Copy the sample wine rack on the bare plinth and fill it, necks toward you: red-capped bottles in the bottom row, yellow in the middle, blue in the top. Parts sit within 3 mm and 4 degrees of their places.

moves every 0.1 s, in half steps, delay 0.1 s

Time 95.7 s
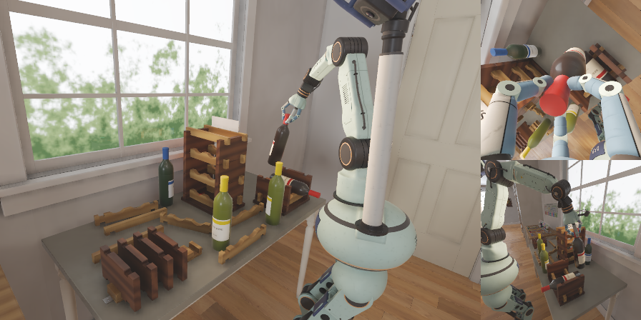C517 R567558614464590523575543450024t500480645i516510643m482510645e597478516

R499492494504500502500 B505518500
B506524500
B508529500
B509531500
B508532500
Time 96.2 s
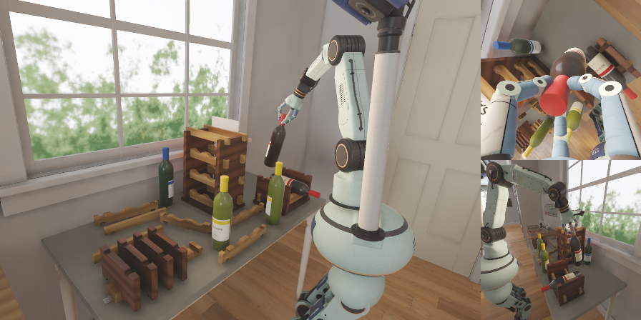C517 R560558606464590524575544450024t500480645i516510643m482510644e590478507

B508531500
B507528501
B506522501
B505517500
B503509500
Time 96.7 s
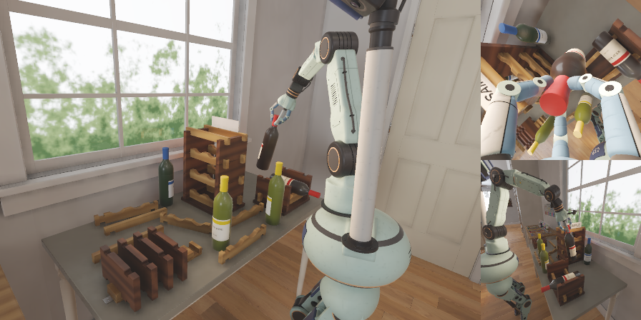C517 R549558593464590524575543450024t500480645i516510643m482510644e579478495

hold
Rt499521488i482487489m524485484
hold
hold
hold
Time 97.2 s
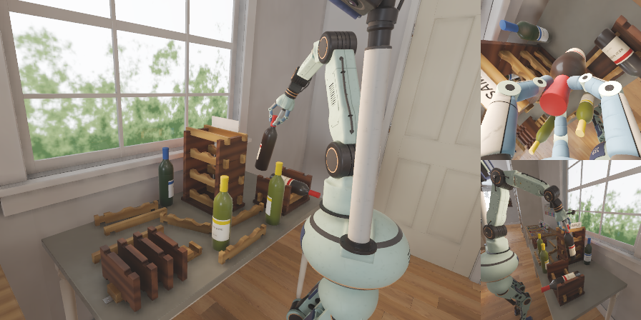C517 R548558592464590524575543450024t500480645i516509643m482510644e578478493

hold
hold
R524508497
R544526495503504505500
R544552492508512514500
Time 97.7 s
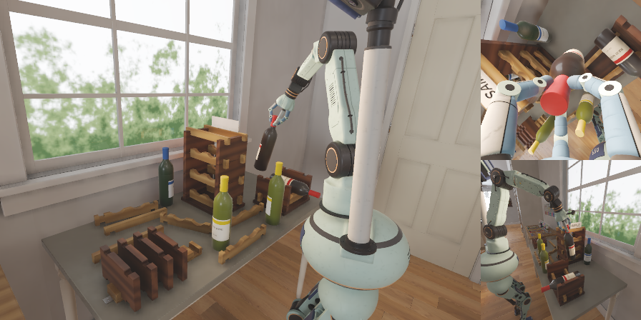C517 R549559591464590524575543451024t500480645i517509644m483510644e578478493

R534574491514518520500
R521580492515518517500t499521487i481489489m522483485
R509570495512514512500
R502550496507508508500
R502530496
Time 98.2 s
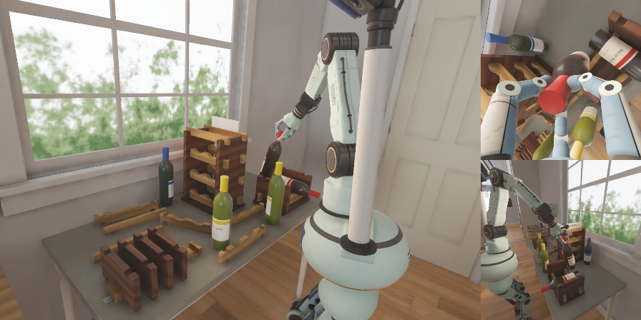C517 R556579591458583537562556446024t500480645i517509644m483511644e581478495

R502510496
hold
hold
Rt499522487i482490490m522482485
hold
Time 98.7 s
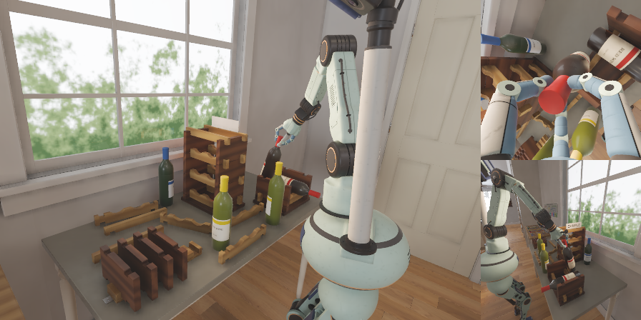C517 R556584590458582538561557445024t500480645i517509644m483511644e581480498

hold
R502492496
hold
hold
hold
